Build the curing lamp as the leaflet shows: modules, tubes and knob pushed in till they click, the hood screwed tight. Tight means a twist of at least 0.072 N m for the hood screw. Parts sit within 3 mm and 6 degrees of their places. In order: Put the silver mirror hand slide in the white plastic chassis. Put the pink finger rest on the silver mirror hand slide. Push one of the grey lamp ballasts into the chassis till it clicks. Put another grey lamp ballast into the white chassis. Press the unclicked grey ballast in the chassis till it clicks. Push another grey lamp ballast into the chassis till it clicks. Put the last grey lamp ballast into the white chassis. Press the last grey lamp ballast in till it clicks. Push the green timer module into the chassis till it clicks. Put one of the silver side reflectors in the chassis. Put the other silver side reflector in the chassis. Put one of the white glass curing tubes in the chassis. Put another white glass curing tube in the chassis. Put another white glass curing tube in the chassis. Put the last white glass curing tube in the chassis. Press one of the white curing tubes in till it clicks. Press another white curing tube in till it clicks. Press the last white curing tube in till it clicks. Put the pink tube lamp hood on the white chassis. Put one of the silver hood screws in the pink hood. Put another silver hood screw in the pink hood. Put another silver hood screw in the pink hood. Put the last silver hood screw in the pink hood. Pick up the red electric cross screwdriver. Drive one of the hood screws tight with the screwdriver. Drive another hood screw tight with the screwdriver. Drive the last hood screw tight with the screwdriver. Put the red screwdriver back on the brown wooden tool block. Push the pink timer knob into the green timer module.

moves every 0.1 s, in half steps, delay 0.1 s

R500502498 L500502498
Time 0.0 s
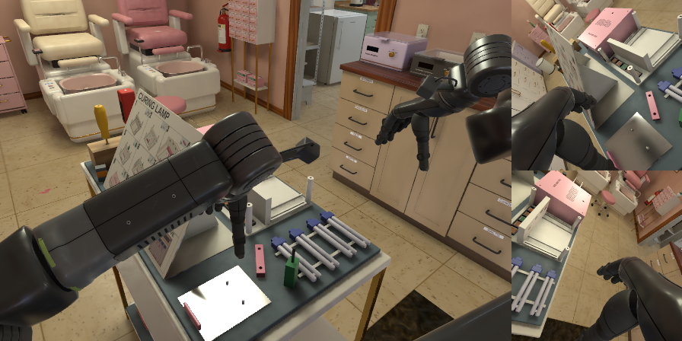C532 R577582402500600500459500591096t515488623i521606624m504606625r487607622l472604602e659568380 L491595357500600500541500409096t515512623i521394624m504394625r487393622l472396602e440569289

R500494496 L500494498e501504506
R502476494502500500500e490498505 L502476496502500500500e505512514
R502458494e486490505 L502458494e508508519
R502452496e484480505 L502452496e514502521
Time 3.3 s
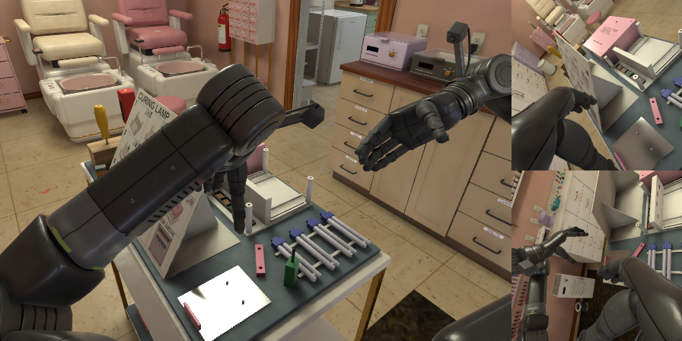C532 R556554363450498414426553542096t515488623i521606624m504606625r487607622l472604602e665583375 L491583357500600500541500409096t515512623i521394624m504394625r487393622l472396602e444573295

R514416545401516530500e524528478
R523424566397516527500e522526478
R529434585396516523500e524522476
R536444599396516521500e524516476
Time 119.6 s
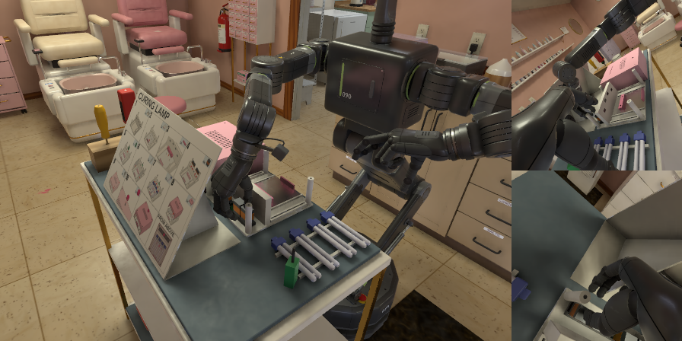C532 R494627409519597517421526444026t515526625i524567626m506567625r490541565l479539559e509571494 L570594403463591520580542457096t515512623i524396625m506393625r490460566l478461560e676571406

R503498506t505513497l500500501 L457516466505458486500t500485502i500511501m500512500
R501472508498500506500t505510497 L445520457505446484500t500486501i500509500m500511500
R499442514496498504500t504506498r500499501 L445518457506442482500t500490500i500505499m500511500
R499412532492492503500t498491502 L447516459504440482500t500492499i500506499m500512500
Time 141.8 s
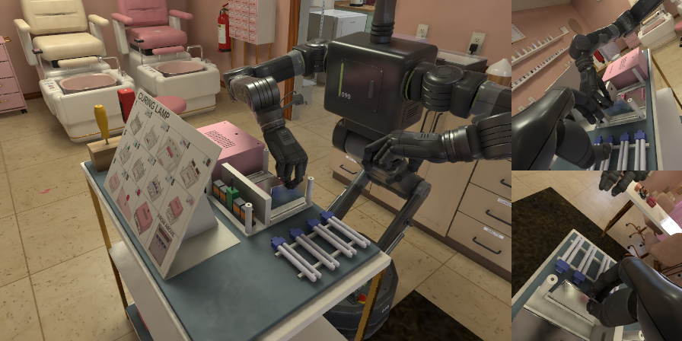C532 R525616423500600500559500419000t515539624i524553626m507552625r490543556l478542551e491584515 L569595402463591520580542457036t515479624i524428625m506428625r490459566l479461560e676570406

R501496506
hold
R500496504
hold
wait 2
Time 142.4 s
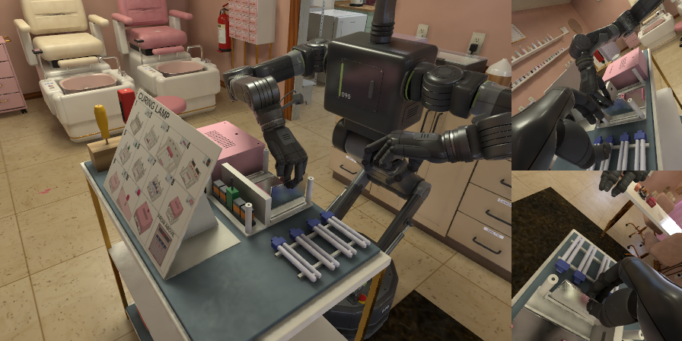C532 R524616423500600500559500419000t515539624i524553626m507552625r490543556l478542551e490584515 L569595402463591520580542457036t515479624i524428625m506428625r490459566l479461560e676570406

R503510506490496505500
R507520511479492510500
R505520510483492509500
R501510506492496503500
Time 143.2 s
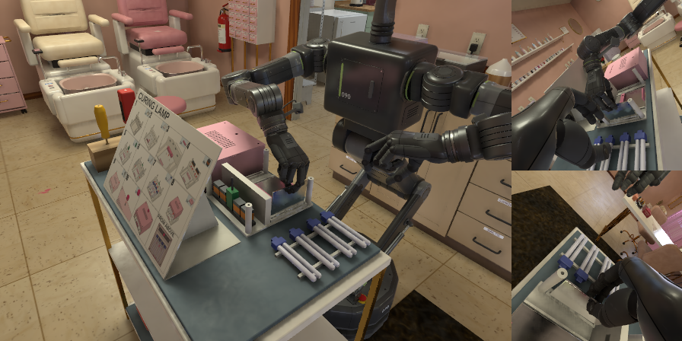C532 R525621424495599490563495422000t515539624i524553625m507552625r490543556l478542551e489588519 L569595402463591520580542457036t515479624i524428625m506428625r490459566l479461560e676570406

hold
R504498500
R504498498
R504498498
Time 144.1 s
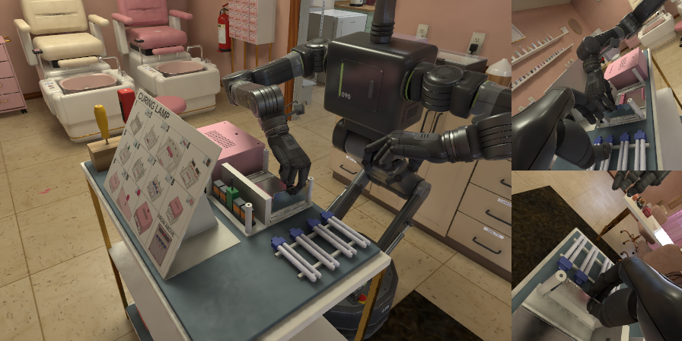C532 R526621423496599490563495422000t515540624i524553626m507552626r490543556l478542551e489588519 L569595402463591520580542457036t515479624i524428625m506428625r490459566l479461560e676570406

R499506506502500498500
R501508506502500496500i499492497
R504508504504500496500
R504508504504500494500
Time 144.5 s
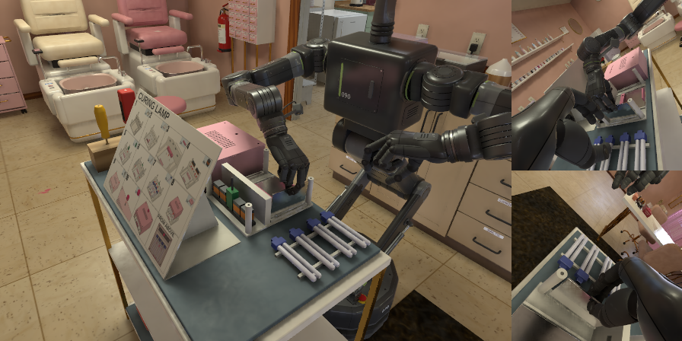C532 R526621424497599490562494422000t515540624i524553626m507552625r490543556l478542551e489589519 L569595402463591520580542457036t515479624i524428625m506428625r490459566l479461560e676570406

R502510502507500493500
R498512502507500491500
R498512502507498493500
R498512502
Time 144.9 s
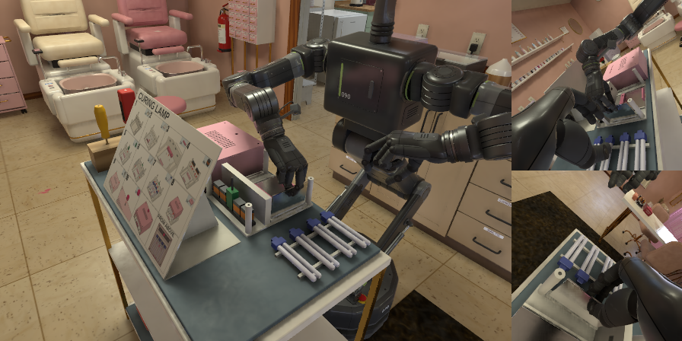C532 R525622423502600493562494422000t515540624i525553626m507552625r490543556l478542551e490590518 L569595402463591520580542457036t515479624i524428625m506428625r490459566l479461560e676570406

R500512504504500498500t502515494i497493497
R500512504
hold
hold
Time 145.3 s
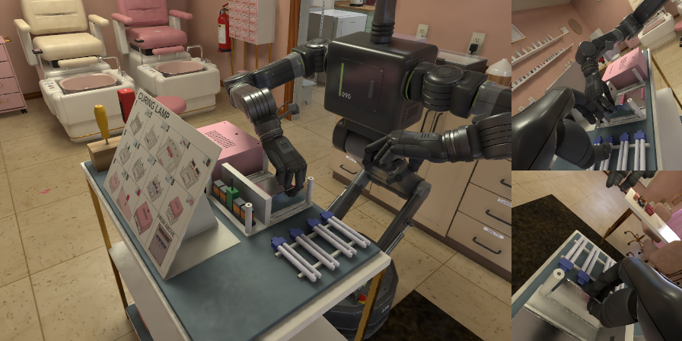C532 R525622423504600495562494422000t515540623i524553626m507552625r490543556l478542551e491590517 L569595402463591520580542457036t515479624i524428625m506428625r490459566l479461560e676570406

R500498504
R500484504
R500472504
R500464504
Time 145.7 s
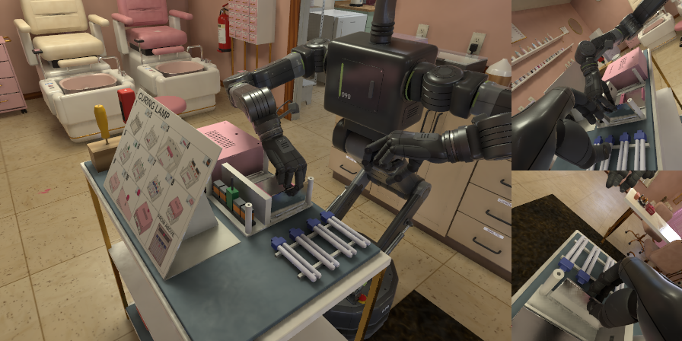C532 R525621423503600496562495422000t515540623i524554626m507552625r490543556l478542551e491589517 L569595402463591520580542457036t515479624i524428625m506428625r490459566l479461560e676570406

R500476502
R502488502
hold
hold
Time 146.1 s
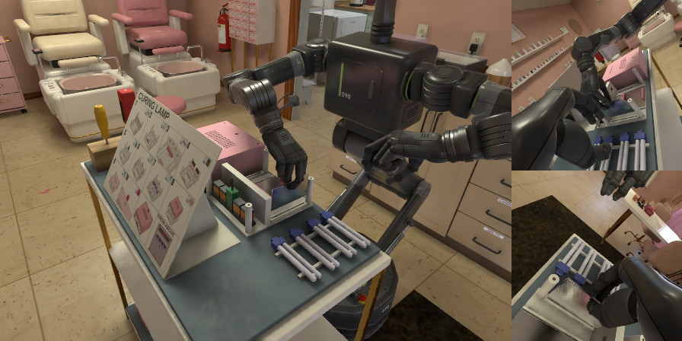C532 R525617423504600496562495422000t515540623i524554626m507552625r490543556l478542551e491587516 L569595402463591520580542457036t515479624i524428625m506428625r490459566l479461560e676570406

hold
R499510510483496507500
R501520516469492513500
R501518516475494512500e483522537
R499510508e493506513
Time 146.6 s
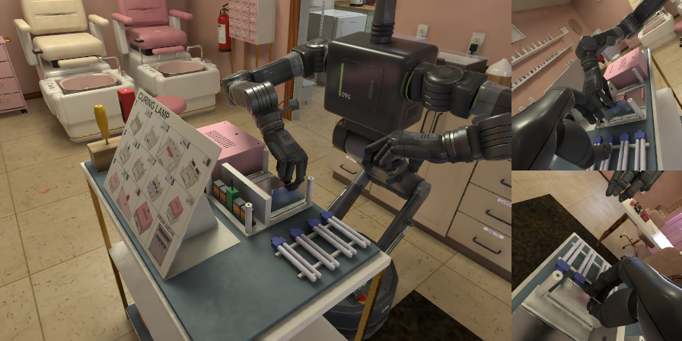C532 R525620424498599483565488425000t515540623i524554626m507552625r490543556l478542551e488591523 L569595402463591520580542457036t515479624i524428625m506428625r490459566l479461560e676570406

R500506502e500502500
R500506500e502504498
R502502500e502502498
R502500500e502500496
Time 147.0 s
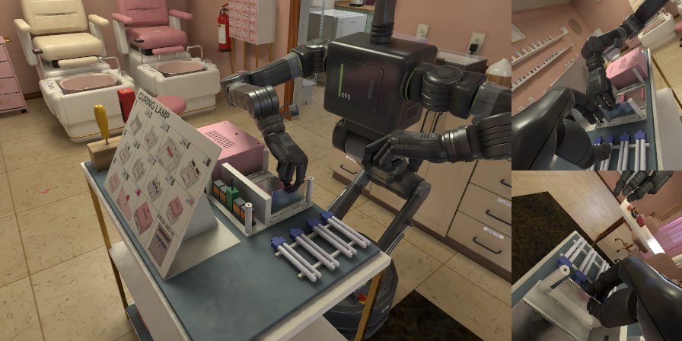C532 R525621424497598481566488425000t515540623i524553626m507552625r490543556l478542551e488591523 L569595402463591520580542457036t515479624i524428625m506428625r490459566l479461560e676570406

R502498500
R502498498
R504498498
R504498498t502515495i498491497
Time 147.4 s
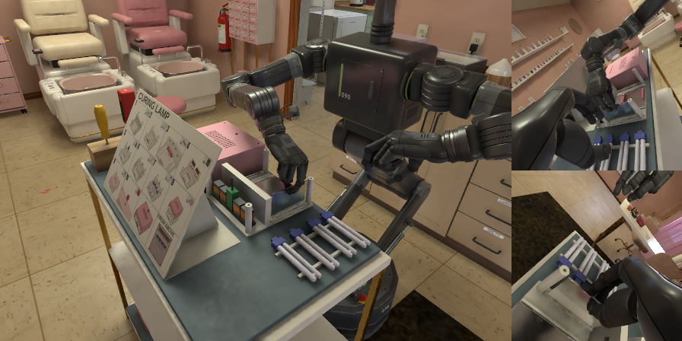C532 R525621424497598481566488425000t515540623i524553626m507552625r490543556l478542551e488591522 L569595402463591520580542457036t515479624i524428625m506428625r490459566l479461560e676570406

hold
hold
R499500506
R499502508
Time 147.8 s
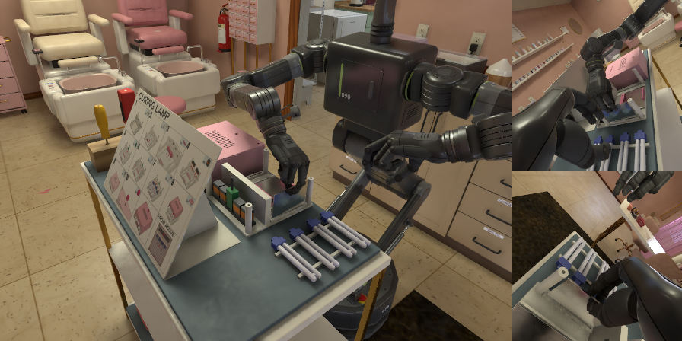C532 R526621423497598482565488425000t515540624i525553626m507552626r490543556l478542551e488591522 L569595402463591520580542457036t515479624i524428625m506428625r490459566l479461560e676570406

R499504508500500498500
R499506506502500496500
R500506504502500496500
R502508504502500496500
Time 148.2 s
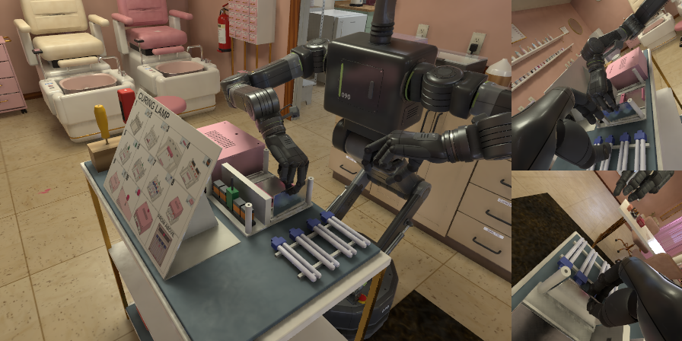C532 R526622424499598482565487425000t515540624i525553626m507552626r490543556l478542551e488592522 L569595402463591520580542457036t515479624i524428625m506428625r490459566l479461560e676570406

R500510502504500494500
R498512500507498493500
R494514498507498493500
R492514497507500493500
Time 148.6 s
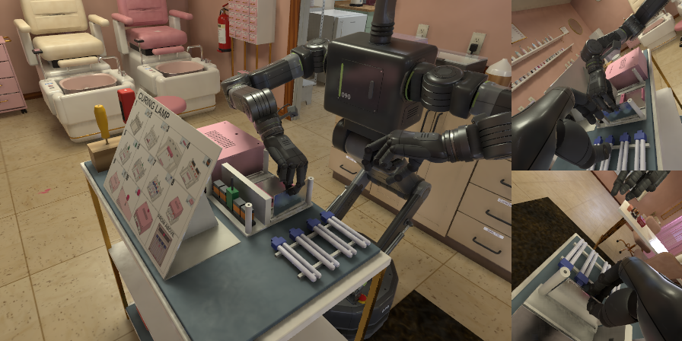C532 R526622424503599484565486425000t515540624i525553626m507552625r490543556l478542551e489593522 L569595403463591520580542457036t515479624i524428625m506428625r490459566l479461560e676570406

R492514499
hold
hold
R496514502
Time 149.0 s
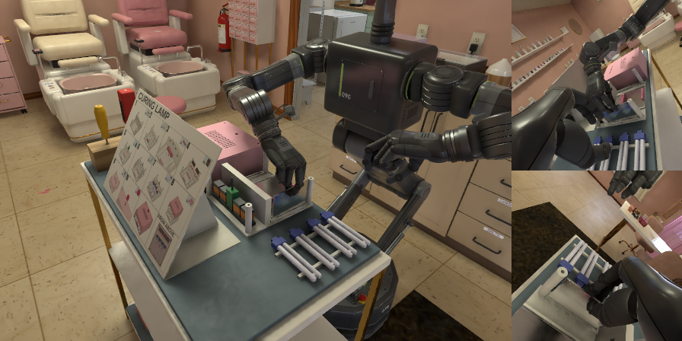C532 R525622423506599486565486425000t516540624i525553626m507552625r490543556l478542551e489593521 L569595403463591520580542457036t515479624i524428625m506428625r490459566l479461560e676570406

hold
R496506502
R496492502
R496480502
R498468502
R500470504
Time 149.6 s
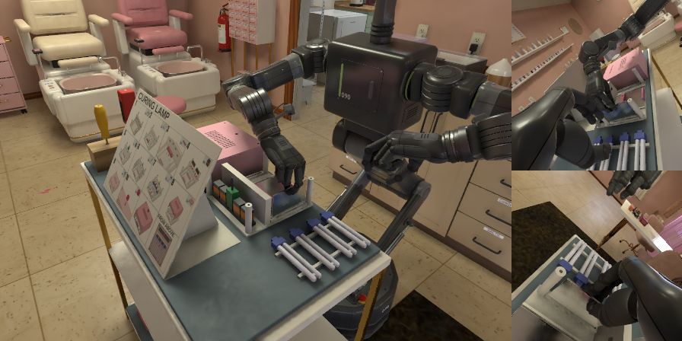C532 R525621423506599487565487425000t515539624i525553626m507552625r490543556l478542551e489592520 L569595402463591520580542457036t515479624i524428625m506428625r490459566l479461560e676570406

hold
hold
hold
R501506506493504511500
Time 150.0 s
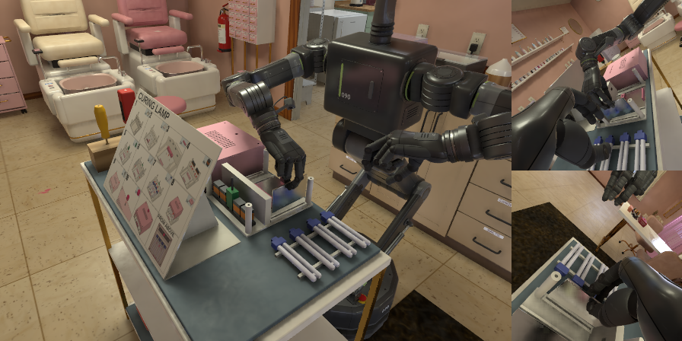C532 R525617424506599487565486425000t515539624i525553626m507552625r490543556l478542551e489590520 L569595402463591520580542457036t515479624i524428625m506428625r490459566l479461560e676570406

R505514508486506521500
R505512508487504517500
R503508506494502505500
R500506504
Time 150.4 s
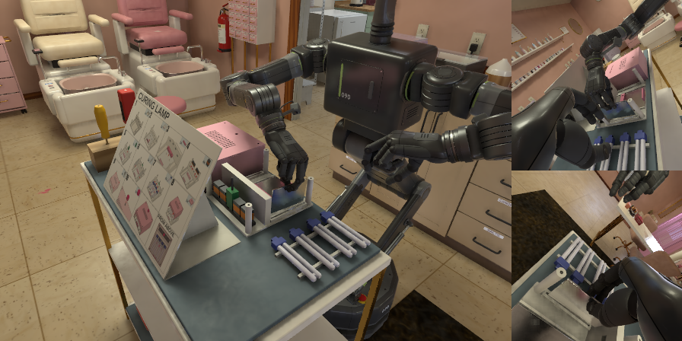C532 R525620424496598481564488424000t515539624i525553626m507552625r490543556l478542551e488591523 L569595402463591520580542457036t515479624i524428625m506428625r490459566l479461560e676570406

R500506502t503516494m499492496
R502504500
hold
R504498500
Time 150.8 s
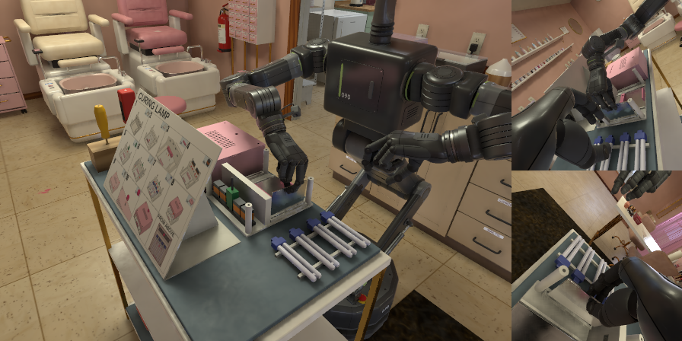C532 R525621424496598480563487424000t516539624i525553626m507552625r490543556l478542551e488592523 L569595402463591520580542457036t515479624i524428625m506428625r490459566l479461560e676570406

R504498498
R504498498
R502498498e501492494
hold
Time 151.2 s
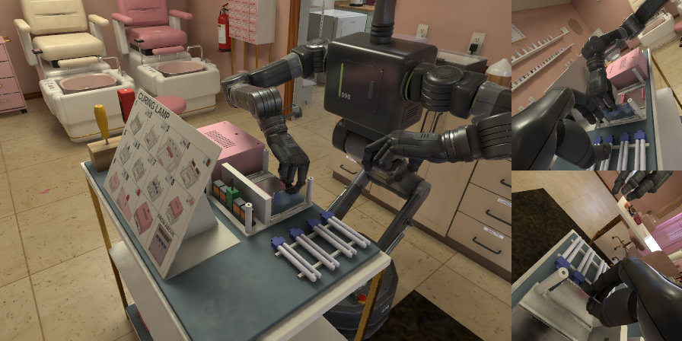C532 R526621423496598480564487424000t516539624i525553626m507552625r490543556l478542551e488592522 L569595402463591520580542457036t515479624i524428625m506428625r490459566l479461560e676570406

hold
R500498504
R499500508
R499504508500500498500
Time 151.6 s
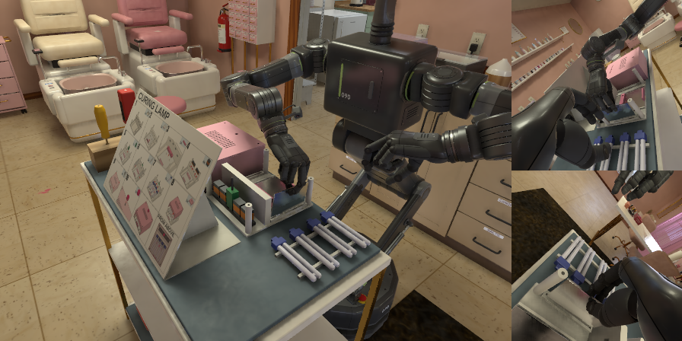C532 R526621423496598480564487424000t516539624i525553626m507552625r490543556l478542551e488591522 L569595402463591520580542457036t515479624i524428625m506428625r490459566l479461560e676570406

R499504506502500496500
R502504504502500496500
R502504502502500496500
R500504502504500494500
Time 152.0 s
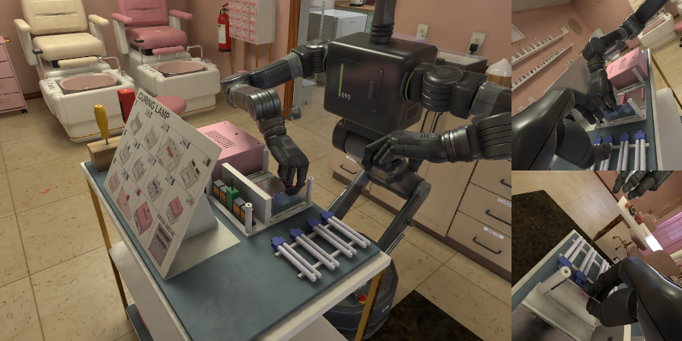C532 R526622424498598481563487424000t516539624i525553626m507552625r490543556l478542551e488592523 L569595402463591520580542457036t515479624i524428625m506428625r490459566l479461560e676570406

R496502500507500493500
R494504499507500493500
R496504498505500492500
R498502500
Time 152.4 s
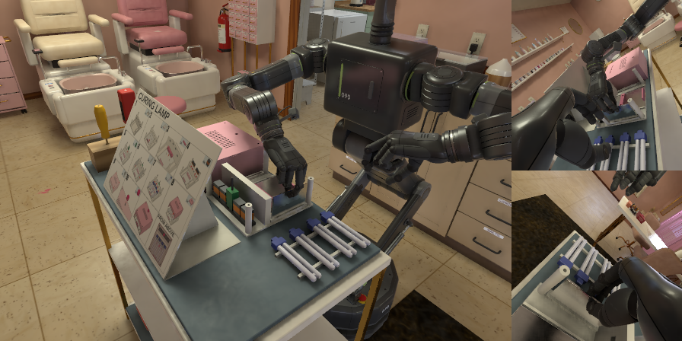C532 R525624423503599486562487423000t516539624i525553626m507552625r490543556l478542551e489593521 L569595402463591520580542457036t515479624i524428625m506428625r490459566l479461560e676570406

hold
hold
Rt501508497i499496498m499496498
Rt501500500i500499500m500499500
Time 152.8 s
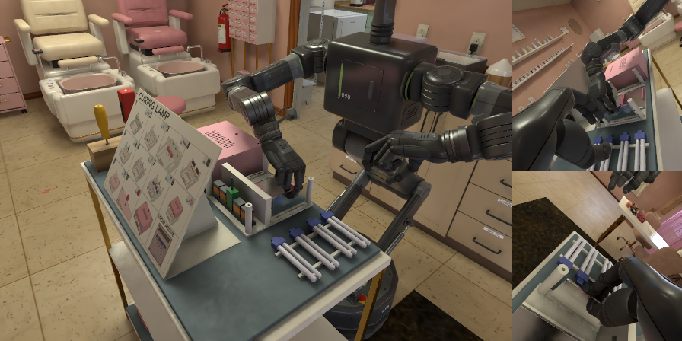C532 R525624423504599486562487423000t516539624i525553626m506552625r490543556l478542551e489593521 L569595402463591520580542457036t515479624i524428625m506428625r490459566l479461560e676570406

Rt500499500i500501500m500501500
Rt500499500i500502500m500502500
R500500502t500498500i500503500m500503500
Rt500498500i500503500m500503500
Rt500492500i499509500m500509500r500499504l500499501
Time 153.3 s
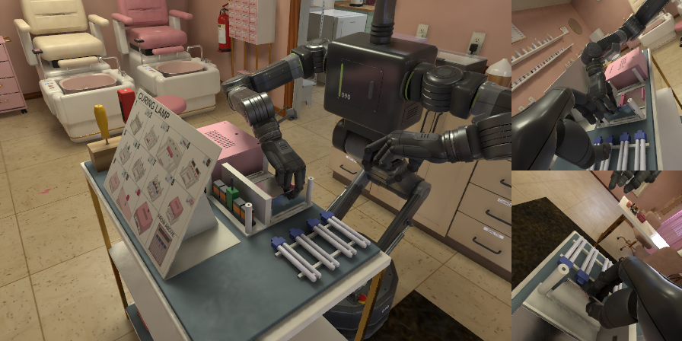C532 R525624423504599486562487423004t515537624i525556626m507555626r490543556l478542551e489593521 L569595402463591520580542457036t515479624i524428625m506428625r490459566l479461560e676570406

Rt500494500l501498505
Ri499505500r500498507l500499504
Rl500499503
Rr500501503l500500502
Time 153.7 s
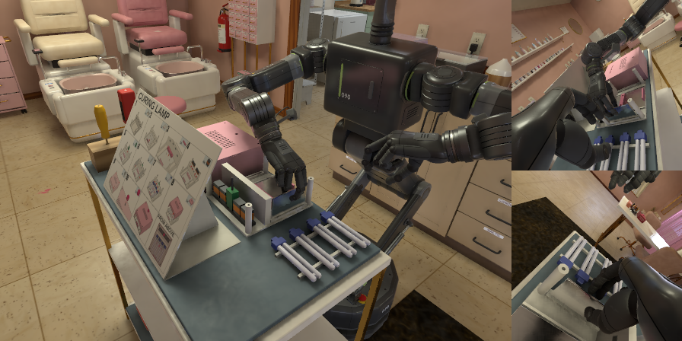C532 R525624423504599486562487423018t515530624i524563626m507563626r490541562l478540555e489593521 L569595402463591520580542457036t515479624i524428625m506428625r490459566l479461560e676570406

Rr500500502
Rr500500502l500500502
Rr500499502
Rl500500502
Rl501500501
Rl501500501
hold
R500486502
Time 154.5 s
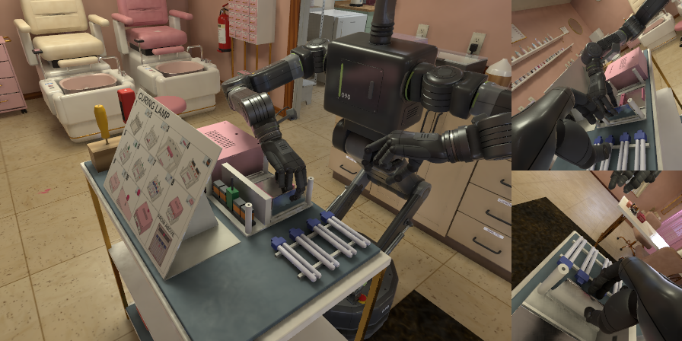C532 R525624423504599486562487423018t515530624i524563626m507563626r490540566l479540559e489593521 L569595402463591520580542457036t515479624i524428625m506428625r490459566l479461560e676570406

R500466502
R491454515500506500500
R471458540502516500500
R451468562502526498500
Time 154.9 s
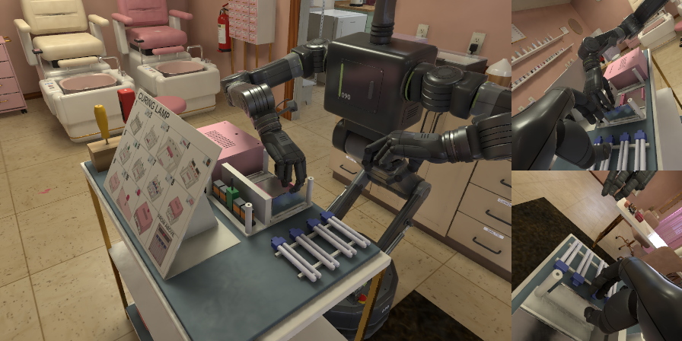C532 R522617426503599487558487420018t515530624i524563626m507564626r490540566l479540559e487590524 L569595402463591520580542457036t515479624i524428625m506428625r490459566l479461560e676570406

R437480577502532498500e463486585
R433488583504536498500e466486593
R431488584504536498500e472488596
R433490585504536498500e480490595
